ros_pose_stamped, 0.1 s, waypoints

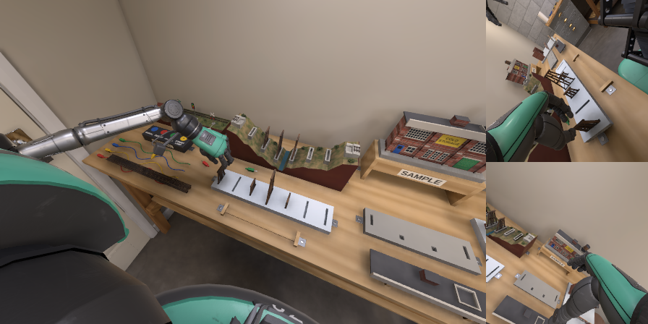R 391 -305 1269, 0 0 -100, 100 0 0, 96, tips 15 -12 123, 21 106 124, 4 106 125, -13 107 122, -28 104 102. L 429 277 986, 27 -1 -96, 1 100 0, 18, tips 15 -30 124, 24 -63 126, 6 -63 125, -10 -40 66, -21 -39 59. Base. Head 24 46. Camera 81 33 1437, 62 28 -73, 41 -91 -1
right_pose: {position: {x: 0.3910, y: -0.3053, z: 1.2688}, orientation: {x: -0.707, y: -0.707, z: 0.000, w: 0.000}}
right_gripper: {position: 0.0960}
right_thumb: {thumb_x: 0.0150, thumb_y: -0.0120, thumb_z: 0.1231}
right_index: {index_x: 0.0211, index_y: 0.1056, index_z: 0.1242}
right_middle: {middle_x: 0.0040, middle_y: 0.1063, middle_z: 0.1253}
right_ring: {ring_x: -0.0125, ring_y: 0.1067, ring_z: 0.1216}
right_little: {little_x: -0.0281, little_y: 0.1044, little_z: 0.1022}
left_pose: {position: {x: 0.4292, y: 0.2772, z: 0.9860}, orientation: {x: 0.005, y: 0.990, z: -0.003, w: 0.138}}
left_gripper: {position: 0.0176}
left_thumb: {thumb_x: 0.0148, thumb_y: -0.0304, thumb_z: 0.1243}
left_index: {index_x: 0.0240, index_y: -0.0634, index_z: 0.1256}
left_middle: {middle_x: 0.0060, middle_y: -0.0627, middle_z: 0.1248}
left_ring: {ring_x: -0.0096, ring_y: -0.0402, ring_z: 0.0658}
left_little: {little_x: -0.0212, little_y: -0.0391, little_z: 0.0592}
base: {forward: 0.0000, left: 0.0000, turn_left: 0.000}
head: {pan: 0.419, tilt: 0.803}

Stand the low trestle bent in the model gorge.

right_pose: {position: {x: 0.3919, y: -0.3059, z: 1.2685}, orientation: {x: -0.707, y: -0.707, z: 0.000, w: 0.000}}
left_pose: {position: {x: 0.4274, y: 0.2791, z: 0.9806}, orientation: {x: 0.005, y: 0.991, z: -0.003, w: 0.135}}
left_gripper: {position: 0.0177}
left_thumb: {thumb_x: 0.0148, thumb_y: -0.0297, thumb_z: 0.1243}
left_index: {index_x: 0.0240, index_y: -0.0633, index_z: 0.1249}
left_middle: {middle_x: 0.0060, middle_y: -0.0628, middle_z: 0.1248}
left_ring: {ring_x: -0.0097, ring_y: -0.0393, ring_z: 0.0651}
left_little: {little_x: -0.0212, little_y: -0.0388, little_z: 0.0583}
base: {forward: 0.0001, left: -0.0004, turn_left: 0.000}
head: {pan: 0.410, tilt: 0.802}
